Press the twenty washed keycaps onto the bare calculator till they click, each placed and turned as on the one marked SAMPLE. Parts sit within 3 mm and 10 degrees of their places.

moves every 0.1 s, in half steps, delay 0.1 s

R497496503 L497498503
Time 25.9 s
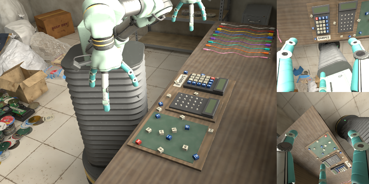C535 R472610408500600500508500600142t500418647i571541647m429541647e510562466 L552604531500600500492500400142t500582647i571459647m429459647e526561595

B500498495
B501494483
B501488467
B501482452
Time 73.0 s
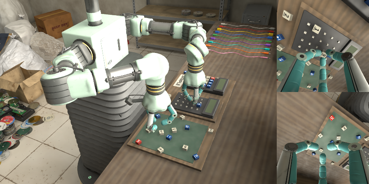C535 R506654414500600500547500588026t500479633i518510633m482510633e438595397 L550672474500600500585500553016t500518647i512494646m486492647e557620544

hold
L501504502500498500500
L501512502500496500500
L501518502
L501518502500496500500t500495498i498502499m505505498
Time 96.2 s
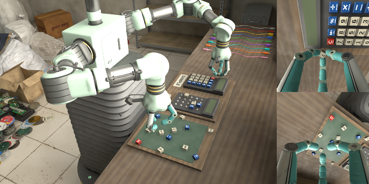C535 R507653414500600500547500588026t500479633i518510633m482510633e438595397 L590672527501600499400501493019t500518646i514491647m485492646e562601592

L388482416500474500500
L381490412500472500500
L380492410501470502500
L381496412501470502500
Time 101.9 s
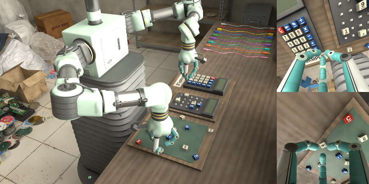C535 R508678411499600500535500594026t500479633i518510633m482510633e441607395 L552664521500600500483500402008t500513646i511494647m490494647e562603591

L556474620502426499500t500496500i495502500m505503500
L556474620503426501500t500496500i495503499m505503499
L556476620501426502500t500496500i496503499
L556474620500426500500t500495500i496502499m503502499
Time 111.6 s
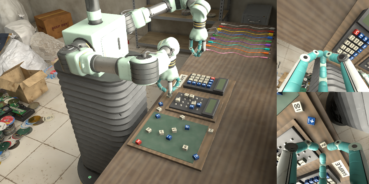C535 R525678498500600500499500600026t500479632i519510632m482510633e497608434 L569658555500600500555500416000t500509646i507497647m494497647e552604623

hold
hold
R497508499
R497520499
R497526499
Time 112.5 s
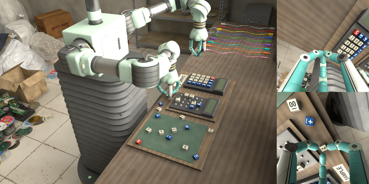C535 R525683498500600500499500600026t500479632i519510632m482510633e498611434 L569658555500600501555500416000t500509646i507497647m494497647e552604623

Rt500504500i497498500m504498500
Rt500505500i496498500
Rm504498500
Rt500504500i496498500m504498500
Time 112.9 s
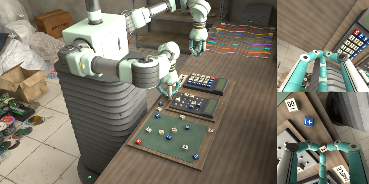C535 R525683498500600500499500600020t500483632i516509632m485509633e498611434 L569658555500600500555500416000t500509646i507497647m494497647e552604623

Rt500499500i496498500m501500500
Rt500498500i496498500
Rt500501499i498499499m503498498
Rt500503499i497499498m505497497
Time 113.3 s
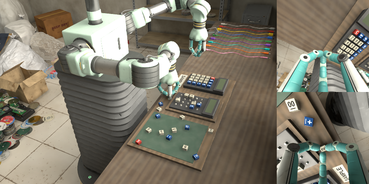C535 R525683498500600500499500600017t500482632i513507633m486509633e498611434 L569658555500600500555500416000t500509646i507497647m494497647e552604623

R499496498
R497480499i498499498m504497497
R504460495
R531448474
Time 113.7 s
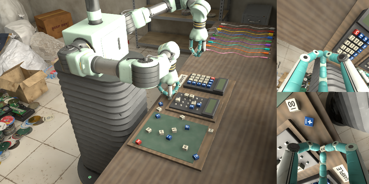C535 R525682498500600500499500600017t500483633i513508632m486509633e498610434 L569658555500600501555500416000t500509646i507497647m494497647e552604623

R563448449500498500500
R589460429500496500500
R595476423
R569490442500496500500
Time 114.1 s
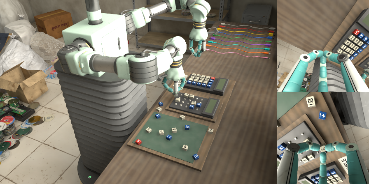C535 R535675490500600500498500600017t500483633i513507632m486509633e496605433 L569658555500600500555500416000t500509646i507497647m494497647e552604623

R537498468
hold
R501498497
hold
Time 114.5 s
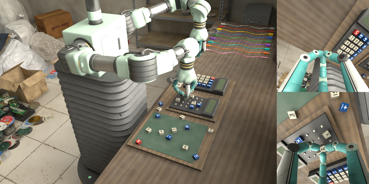C535 R542674485499600500497500600017t500483633i513507632m486509633e496604433 L569658555500600501555500416000t500509646i507497647m494497647e552604623

hold
Rt500503498i499500499
hold
hold
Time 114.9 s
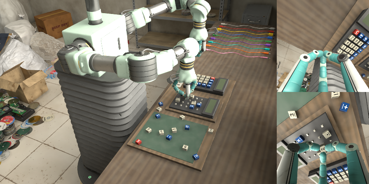C535 R543674484500600500497500600017t500483633i514508632m486509633e496604433 L569658555500600500555500416000t500509646i507497647m494497647e552604623

R496504500501498497500
R496510500501496497500
R496516500i497498499m502498499
R496516500t500502498i498499499
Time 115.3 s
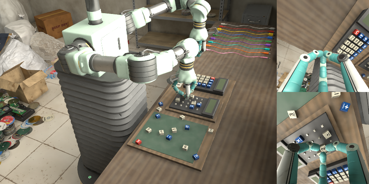C535 R542675485500600500495500600017t500483633i514509632m487508632e496605432 L569658555500600500555500416000t500509646i507497647m494497647e552604623

R497510499500498500500t500501500i499500500m501499500
R497504499t500499500i501500500m499501500
Rt500497501i502501500m498501500
Rt500496500i504502500m497502500
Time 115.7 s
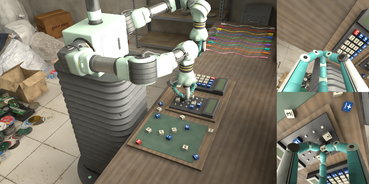C535 R542677485500600500494500600018t500483633i515509633m486509633e496606432 L569658555500600501555500416000t500509646i507497647m494497647e552604623

Rt500496500i503502500m496502500
hold
Rt500499500
Ri501500500
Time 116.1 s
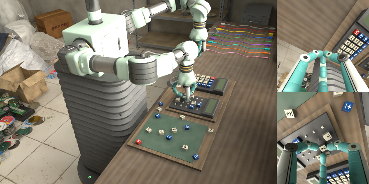C535 R542677485500600500494500600026t500479633i518510633m482511633e496606432 L569658555500600501555500416000t500509646i507497647m494497647e552604623

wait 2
R497486499
R495476496500502500500
R490478474500512500500
R485490447500526500500
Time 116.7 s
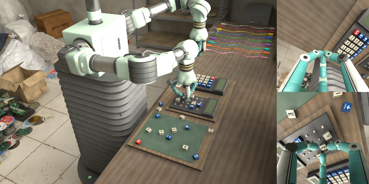C535 R542675484500600500496500600026t500479633i518510633m482511633e495605432 L569658555500600500555500416000t500509646i507497647m494497647e552604623

R475502413500544500500
R468510388500556500500e440510428
R464512372500564500500e426512419
R465512373500562500500e428512427
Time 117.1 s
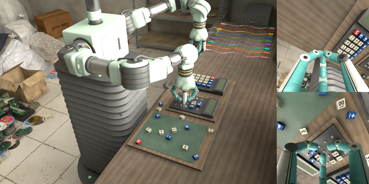C535 R538676468500600500523500597026t500479633i518510633m482511633e486606421 L569658555500600501555500416000t500509646i507497647m494497647e552604623

R472510408500546500500
R484506450
R493504483500510500500
R498500496
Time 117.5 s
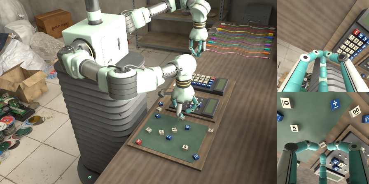C535 R535678456500600500542500591026t500479633i518510633m482511633e479607414 L569658555500600501555500416000t500509646i507497647m494497647e552604623

hold
hold
hold
R497504499
R499512498498500501500
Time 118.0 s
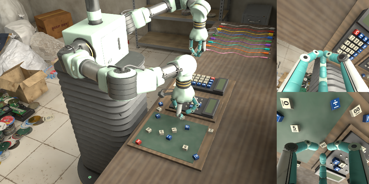C535 R535678456500600500542500591026t500479633i518510633m482511633e479608414 L569658555500600501555500416000t500509646i507497647m494497647e552604623

R500518500491500505500
R500520500484500509500 Li494503497
R499518503482500510500
R498512501484500509500t500505500i496498500m504498500
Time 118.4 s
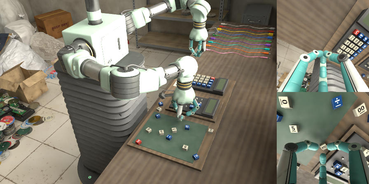C535 R536682456496600493542508590026t500479633i518510633m482511633e483608417 L569658555500600501555500416000t500509646i507497647m494497647e552604623

R498506501m504497500
Rt500505500i496498500m504497500
Rt500504500i495497500m504497500
Rt500501500m505497500
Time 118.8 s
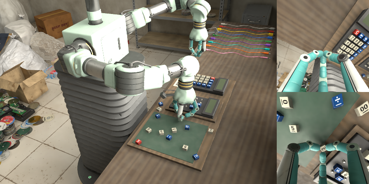C535 R536682456494599490542512590017t500484633i515509633m486508633e485607419 L569658555500600501555500416000t500509646i506497647m494497647e552604623

Rt500500499i498499499m502499499
Rt500502497i496498496m505498496
Rt500504497i496498496m504498496
R497496499t500503498i498498498m502498497
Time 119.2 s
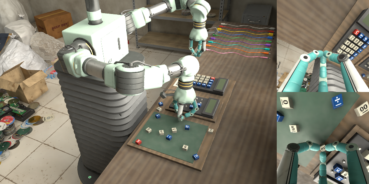C535 R536683456494599490542512590017t500483632i514508632m487508633e485607420 L569658555500600500555500416000t500509646i506497647m494497647e552604623

R495480498504500498500
R497462506509494495500 Li495503497
R504450541516474491500
R512448585520448491500
